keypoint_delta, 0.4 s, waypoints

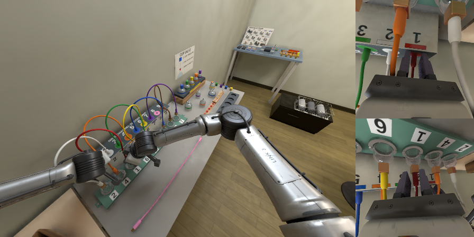R -219 516 241, -60 80 6, -9 1 -100, 23. L -336 486 204, -46 80 38, -64 0 -77, 23. Base. Camera 604, 0 73 69, 100 0 0

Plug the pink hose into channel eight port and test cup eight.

R525470495513508502517512502 L514489489499502499499502499 B500500500
